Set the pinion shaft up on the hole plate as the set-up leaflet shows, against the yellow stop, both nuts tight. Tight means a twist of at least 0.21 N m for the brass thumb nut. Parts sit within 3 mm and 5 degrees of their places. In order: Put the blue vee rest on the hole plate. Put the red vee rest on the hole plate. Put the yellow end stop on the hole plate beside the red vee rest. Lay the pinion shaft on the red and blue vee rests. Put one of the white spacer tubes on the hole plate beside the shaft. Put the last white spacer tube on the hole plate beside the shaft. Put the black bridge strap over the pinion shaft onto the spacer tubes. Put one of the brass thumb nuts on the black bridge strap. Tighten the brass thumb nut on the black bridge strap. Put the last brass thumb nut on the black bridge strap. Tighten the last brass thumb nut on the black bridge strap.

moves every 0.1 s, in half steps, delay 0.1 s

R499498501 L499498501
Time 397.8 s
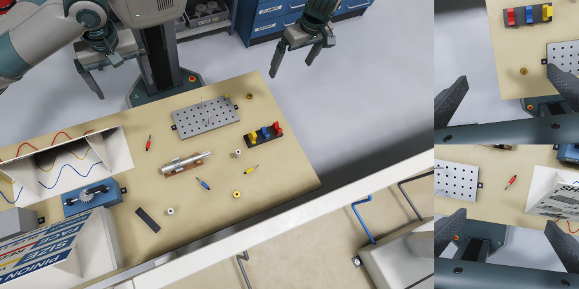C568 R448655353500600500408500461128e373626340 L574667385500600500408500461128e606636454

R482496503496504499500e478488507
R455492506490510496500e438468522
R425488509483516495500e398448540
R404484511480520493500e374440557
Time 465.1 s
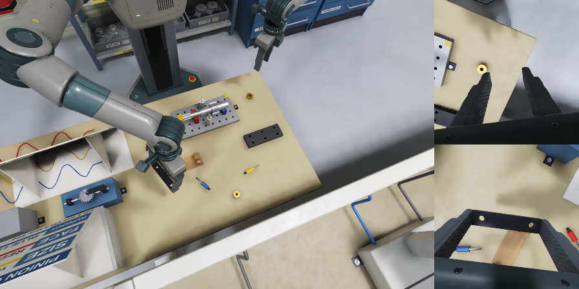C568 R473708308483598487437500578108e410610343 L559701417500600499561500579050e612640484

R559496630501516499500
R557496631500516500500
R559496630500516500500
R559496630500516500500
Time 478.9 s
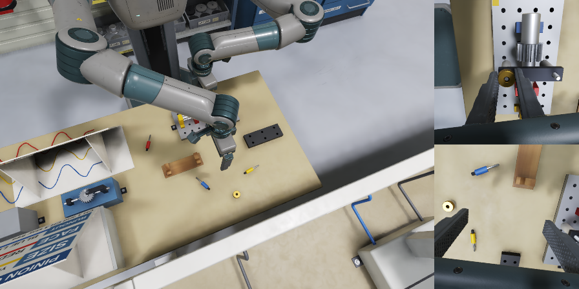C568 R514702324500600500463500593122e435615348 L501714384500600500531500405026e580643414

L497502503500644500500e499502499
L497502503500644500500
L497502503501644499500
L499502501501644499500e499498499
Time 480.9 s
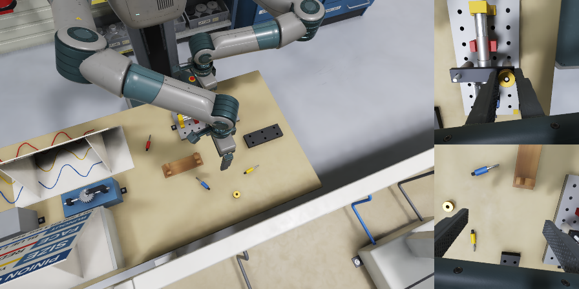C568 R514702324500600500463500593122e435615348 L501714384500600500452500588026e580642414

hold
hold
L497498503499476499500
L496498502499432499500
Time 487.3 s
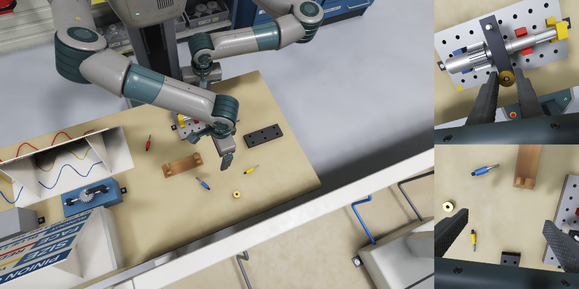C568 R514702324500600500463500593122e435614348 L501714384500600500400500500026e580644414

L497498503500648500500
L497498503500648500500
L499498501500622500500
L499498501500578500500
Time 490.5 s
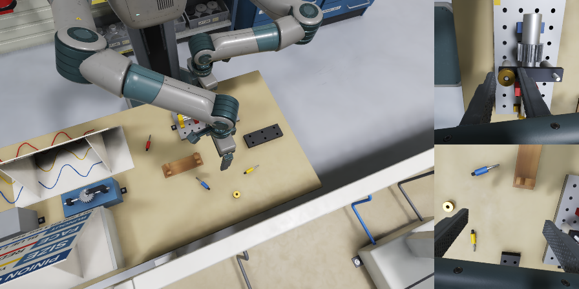C568 R514702324500600500463500593122e435615348 L501714384500600501568501426035e580646414

L499498501499352499500
L497498503499352499500
L497498500500352500500
L497498500500354500500
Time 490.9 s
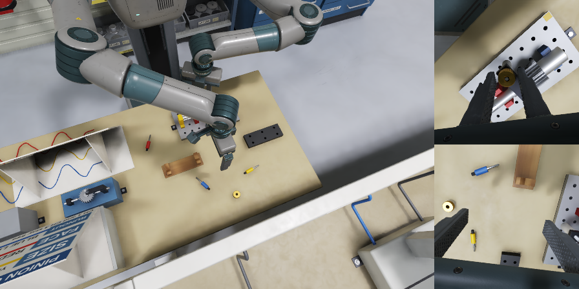C568 R514702324500600500463500593122e435615348 L501714384500600500600500501035e580646414

L497498500500354500500e500502500
L499498501500354500500
L499498501500354500500
L499498501500352500500
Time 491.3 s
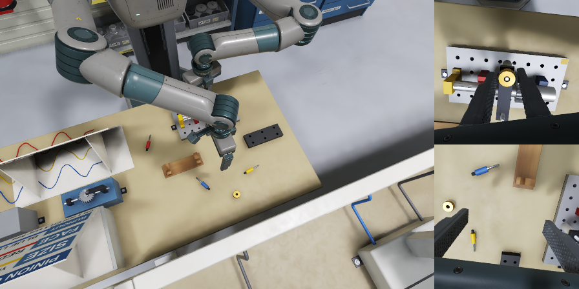C568 R514702324500600500463500593122e435615348 L501714384499600500567501574035e580647414

L499498501500360500500
L499500501500398500500
L499500501
hold
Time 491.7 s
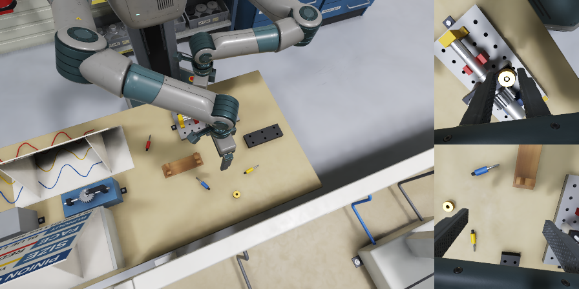C568 R514702324500600500463500593122e435615348 L501714384499600499503501600035e580648415

L499498501501494499465
hold
hold
hold
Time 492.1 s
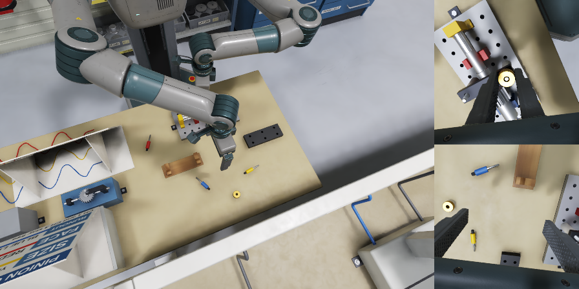C568 R514702324500600500463500593122e435615348 L501714384500600500498500600026e580648414

L499498501500508500500
L499498501500546500500
L499498501500590500500e500492500
L499498501500624500500
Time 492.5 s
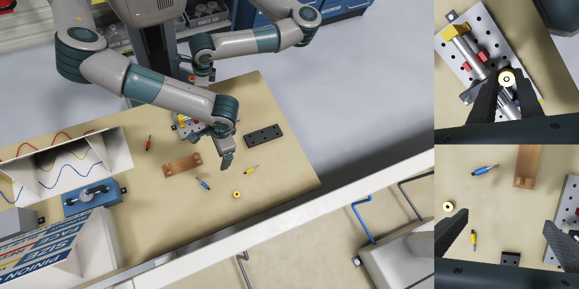C568 R514702324500600500463500593122e435615348 L501714384500600500519500598026e580648414

L499498501500640500500
L499498501500644500500
L497498500500646500500
L497498500500646500500e499496499
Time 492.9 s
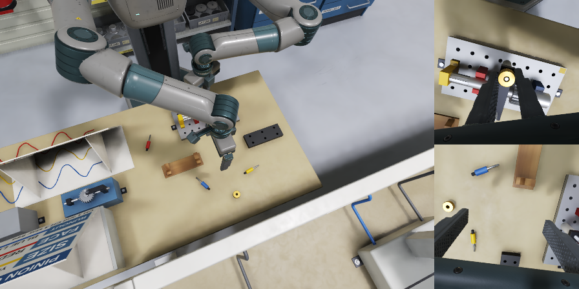C568 R514702324500600500463500593122e435615348 L501714384500600500583500555026e580647414

L497498500499648501500
L497498500499648501500
L497498500500648500500
L497498500500646500500e503492500
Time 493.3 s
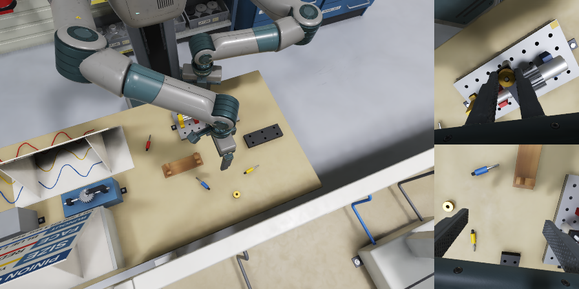C568 R514702324499600500463500593122e435614348 L501714384500600501597500476026e580646414

L497498500500646500500
L497498500499646501500
L497498500500648500500
L497498503500648500500
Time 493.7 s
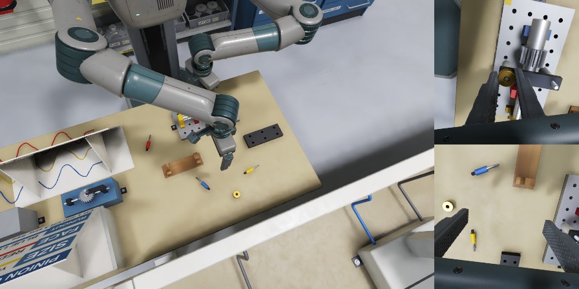C568 R514702324500600500463500593122e435615348 L501714384500600500548500412026e580645414

L497498503500648500500e500494500
L496498502500648500500
L496498502500648500500
L496498502500648500500
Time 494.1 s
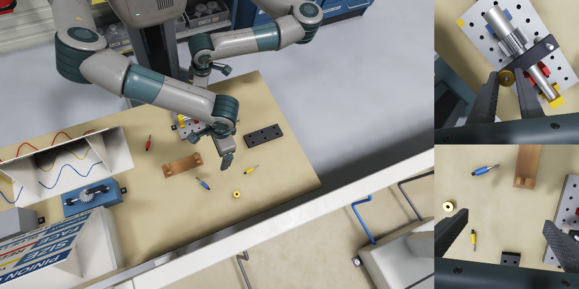C568 R514702324500600500463500593122e435615348 L501714384501600500467500406026e580644414

L496498502500646500500
L497498503500646500500e501498501
L497498503500646500500
L497498503500648500500
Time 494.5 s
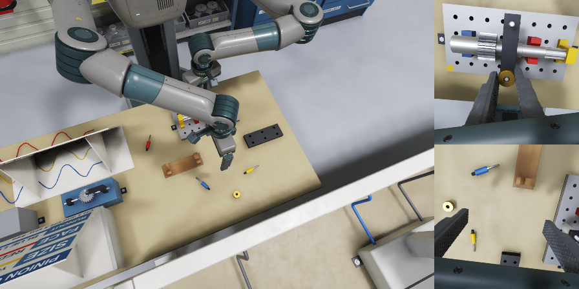C568 R514702324500600500463500593122e435615348 L501714384500600500408500460026e580644414

L497498503500648500500
L499498501500648500500e501492501
L499498501500648500500
L499498501500648500500
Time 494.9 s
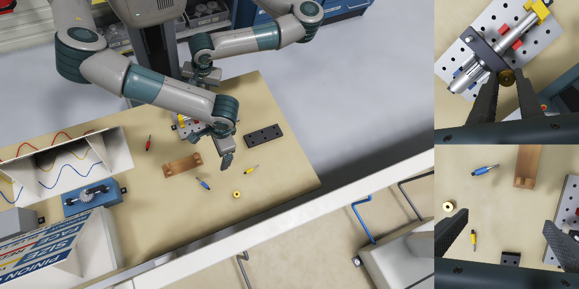C568 R514702324500600500463500593122e435615348 L501714384500600499409500541026e580643414

L499498501500640500500
L499498501500600500500
L499498501500556500500
hold
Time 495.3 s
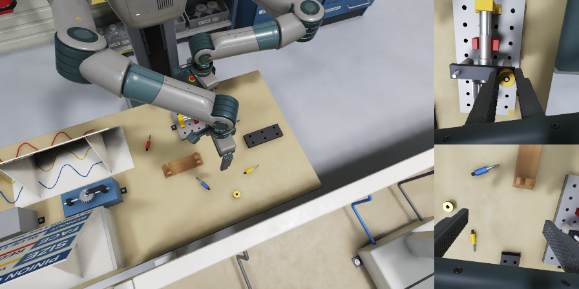C568 R514702324500600500463500593122e435615348 L501714384500600500450500587026e580643414

hold
hold
hold
L499498501500500500514
L499498501500500500509
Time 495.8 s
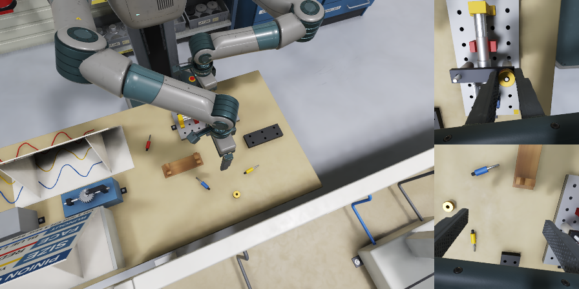C568 R514702324500600500463500593122e435615348 L501714384500600499453500588026e580643414

hold
hold
L496498502500476500500
L497498503500432500500
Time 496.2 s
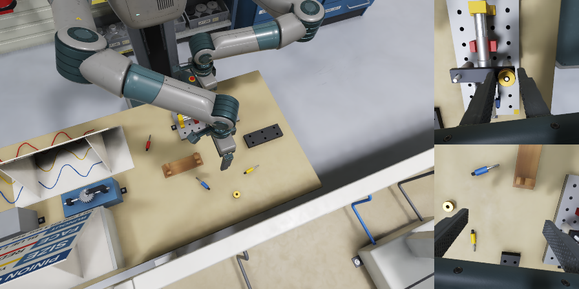C568 R514702324500600500463500593122e435615348 L501714384500600500452500588035e580643414

L497498503500390500500e499500499
L499500501500366500500
L499498501501356499500
L499498501500354500500
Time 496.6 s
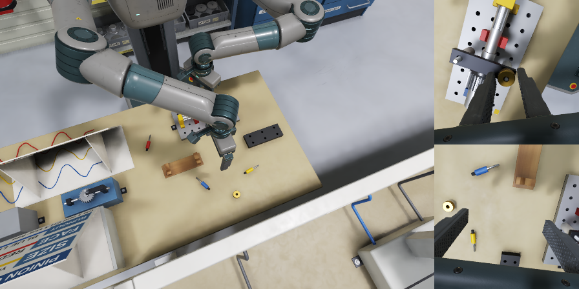C568 R514702324500600500463500593122e435615348 L501714384500600499412500547035e580643414

L499498501500354500500
L499498501500354500500e500504500
L499500501500352500500
L499498501500352500500
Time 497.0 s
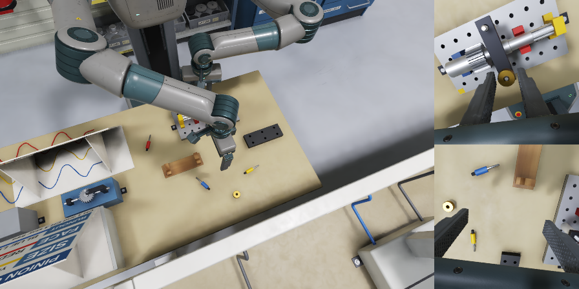C568 R514702324500600500463500593122e435615348 L501714384500600500406500467035e580644414

L499498501500352500500
L499498501500354500500
L499498501500354500500e501504501
L496498502500354500500
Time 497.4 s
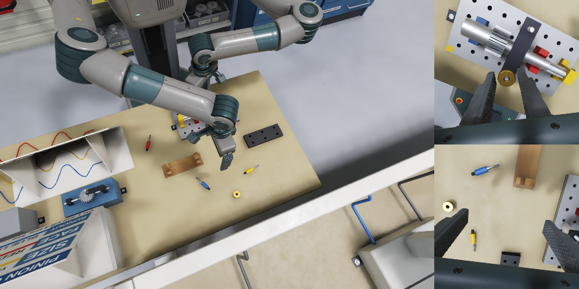C568 R514702324500600500463500593122e435615348 L501714384500600500461501408035e580645414

L496498502500352500500
L496500502500352500500
L499500501500352500500e503504503
L499498501500354500500
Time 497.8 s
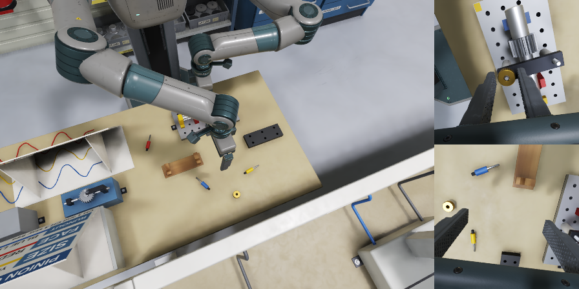C568 R514702324500600500463500593122e435615348 L501714384500600501542501409035e580646414

L499498501500354500500
L499498501500354500500
L499498501499352499500
L499498501499352499500
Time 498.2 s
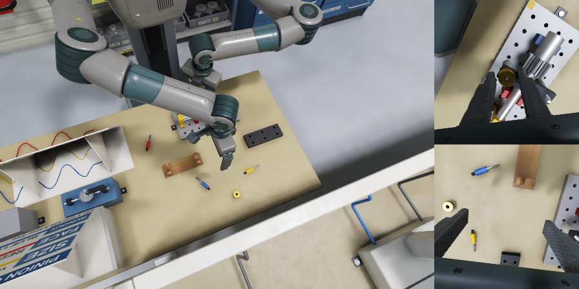C568 R514702324500600500463500593122e435615348 L501714384499600501595501469035e580646414

L499498501500352500500
L499498501500354500500e501502501
L499498501500354500500
L497498500500354500500
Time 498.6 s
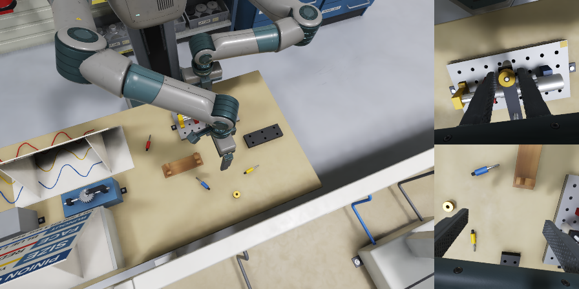C568 R514702324500600500463500593122e435615348 L501714384499600500587501550035e580647414

L497498500500352500500
L499498501500352500500
L499500501500378500500
L499500501501422499500
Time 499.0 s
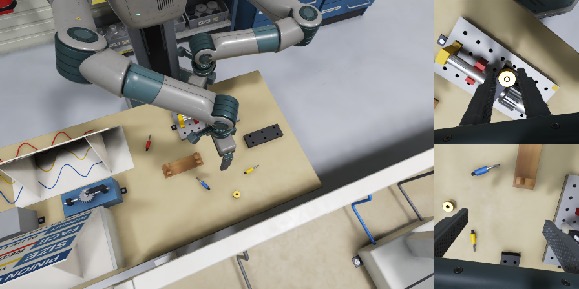C568 R514702324500600500463500593122e435615348 L501714384499600499522501598035e580649414

hold
hold
L499498501500496500465
hold
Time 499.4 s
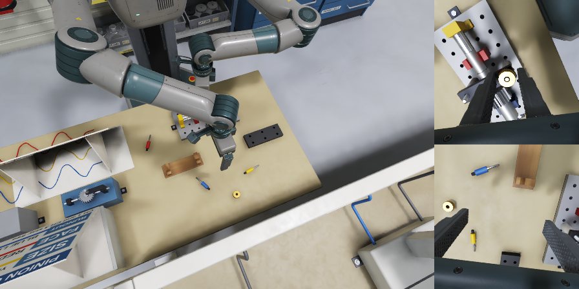C568 R514702324500600500463500593122e435615348 L501714384500600500498500600035e580649414

hold
L499498501
L499498501499526499500
L499498501499570499500e500494500
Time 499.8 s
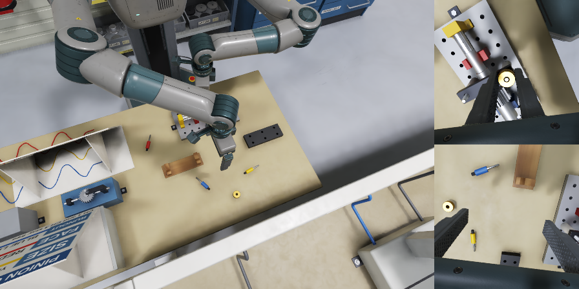C568 R514702324500600500463500593122e435615348 L501714384500600500497500600026e580649414

L499498501500610500500
L499498501500634500500
L499498501499642501500e503490503
L499498501499646501500
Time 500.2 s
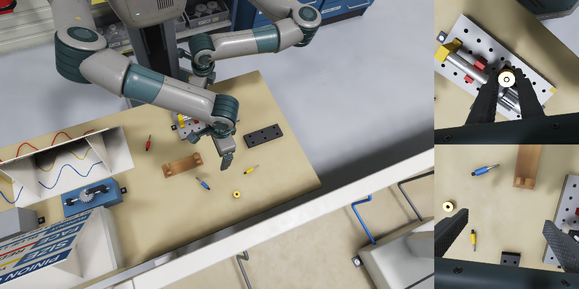C568 R514702324500600500463500593122e435615348 L501715384500600500554500584026e580648414

L499498501499646501500
L497498500499646501500
L497498500499646501500
L497498500499648501500
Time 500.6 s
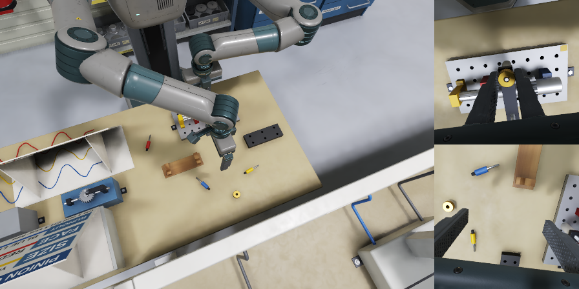C568 R514702324500600500463500593122e435615348 L501715384500600501598500518026e580647414

L497498500499648501500e501494501
L497498500499648501500
L497498500499648501500
L497498500500646500500
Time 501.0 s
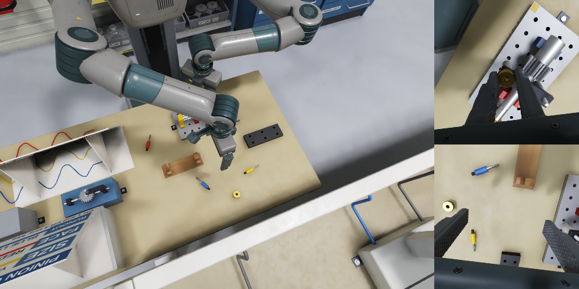C568 R514702324500600500463500593122e435615348 L501715384500600500579500439026e580646414

L497498500500646500500
L496498502500646500500e499496499
L496498502500648500500
L496498502500648500500
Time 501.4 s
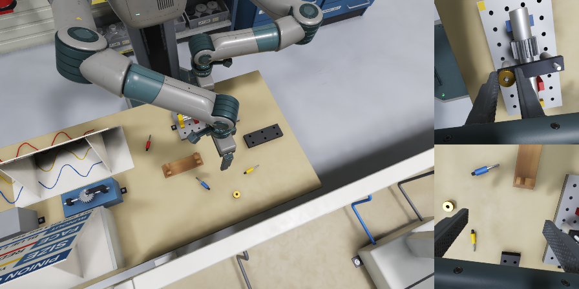C568 R514702324500600500463500593122e435614348 L501715384500600500509500400026e580645414

L496498502500648500500
L496498502500648500500
L496498502500648500500e499492499
L497498503500648500500
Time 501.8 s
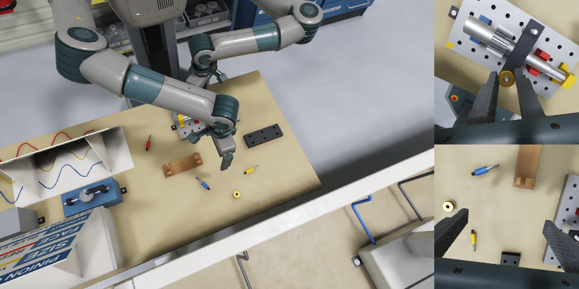C568 R514702324499600500463500593122e435615348 L501715384500600500432500427026e580644414

L497498503500646500500
L497498503500646500500
L497498503500646500500
L497498503500648500500
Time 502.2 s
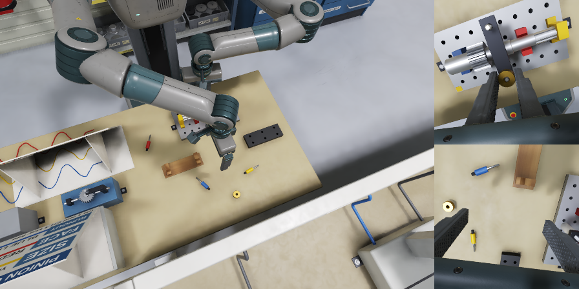C568 R514702324500600500463500593122e435615348 L501715384500600500400500500026e580644414

L497498503500648500500e500494500
L497498503500648500500
L497498503500622500500
L499498501500578500500
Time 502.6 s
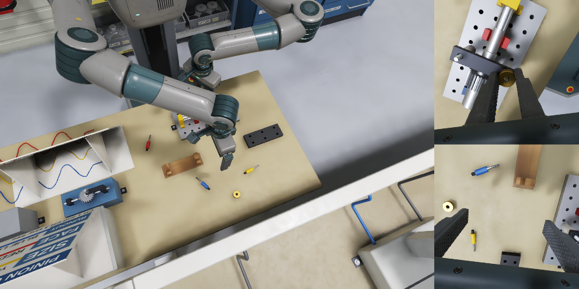C568 R514702324500600500463500593122e435615348 L501715384500600500433500574026e580643414

hold
hold
hold
hold
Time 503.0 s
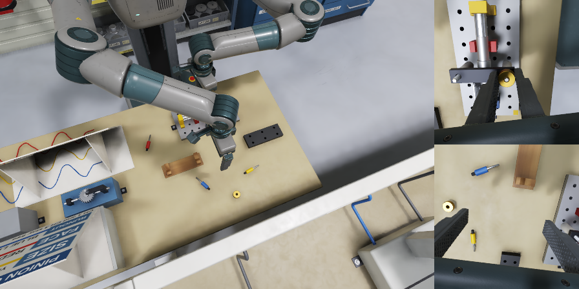C568 R514702324500600500463500593122e435615348 L501715384500600500452500588026e580643414

L499498501500500500515
L499498501500500500508
hold
hold
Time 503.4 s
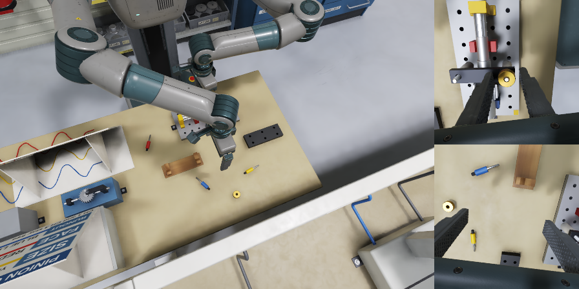C568 R514702324500600500463500593122e435615348 L501715384500600500452500588034e580643414

L499498501500492500500
L499498501500454500500
L499498501500410500500
L497498503500376500500e499500499
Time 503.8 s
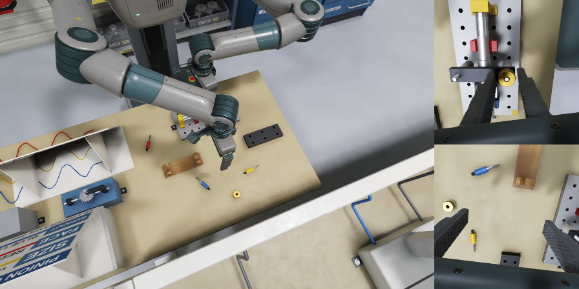C568 R514702324500600500463500593122e435615348 L501715384500600500441500581034e580643414

L497498503500362500500
L499498501500356500500
L499500501500354500500
L499500501500352500500
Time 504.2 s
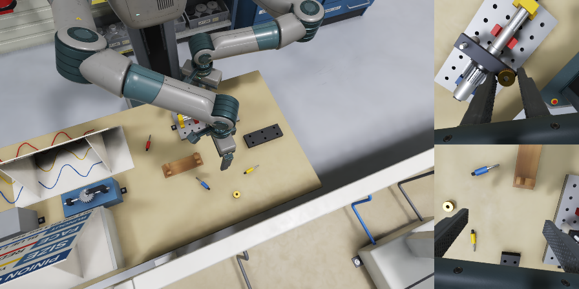C568 R514702324500600500463500593122e435615348 L501715384500600500402500518034e580643414

L499498501500352500500
L499498501500354500500e500506500
L499498501500354500500
L497498500500354500500
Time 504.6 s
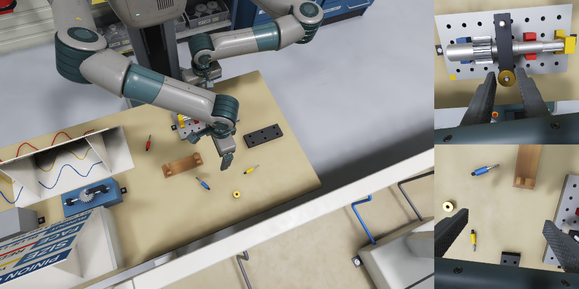C568 R514702324500600500463500593122e435615348 L501715384500600500421500439034e580644414

L496498502500352500500e499506499
L496498502500352500500
L499498501500352500500
L499500501500354500500e501506501
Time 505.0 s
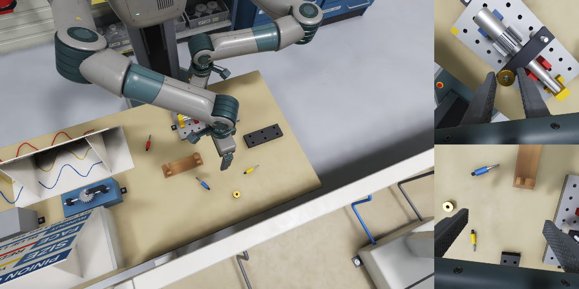C568 R514702324500600500463500593122e435614348 L501715384500600500492500400034e579645414

L499498501500354500500
L499498501500354500500
L499498501500360500500
L499498501500398500500
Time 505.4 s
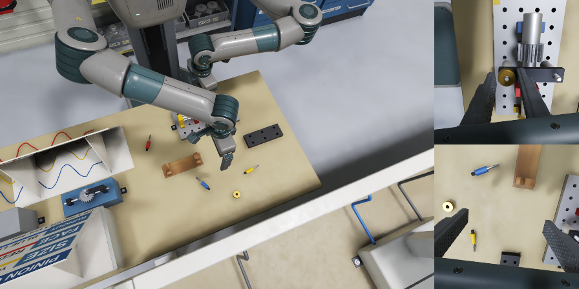C568 R514702324500600500463500593122e435615348 L501715384500600501567501426034e580646414

hold
L499498501
L499498501500494500465
hold
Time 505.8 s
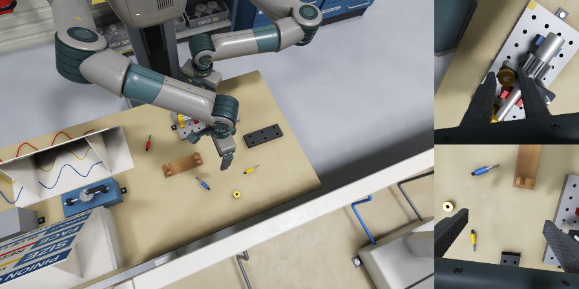C568 R514702324500600500463500593122e435615348 L501715384500600501588501453034e580647414

hold
hold
L497498503500506500500
L497498503500540500500e499492499
L497500503500578500500
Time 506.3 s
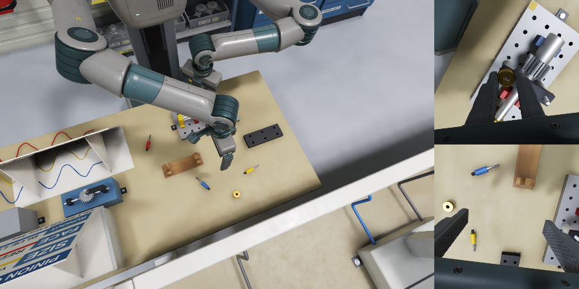C568 R514702324500600500463500593122e435615348 L501715384500600501588501452027e580646414

L497500503500606500500
L497500503500618500500
L499500501500622500500
L499500501500624500500
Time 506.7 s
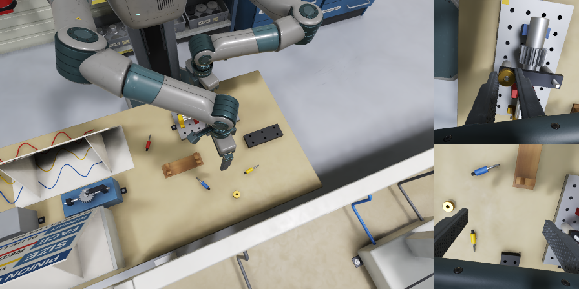C568 R514702324500600500463500593122e435615348 L501715384500600501547501412027e580646414

L499500501500624500500e499494499
L499500501500624500500
L499500501500624500500
L499500501500624500500
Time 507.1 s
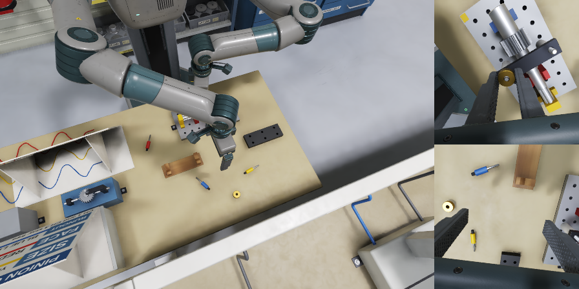C568 R514702324500600500463500593122e435615348 L501715384500600501480501402027e580644414

L499500501500624500500
L499500501500622500500
L499500501500604500500
L499500501500582500500e501498501
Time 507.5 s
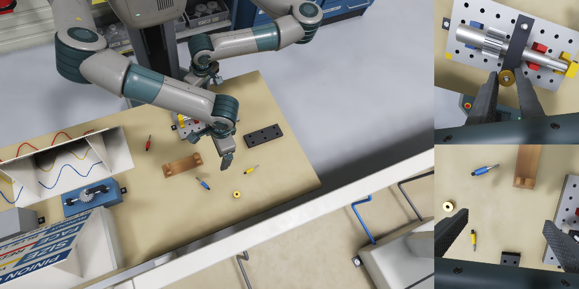C568 R514702324500600500463500593122e435615348 L501715384501600500422501438027e579645414

L499500501500566500500
L499500501500560500500
L499500501500558500500
L499498501500556500500
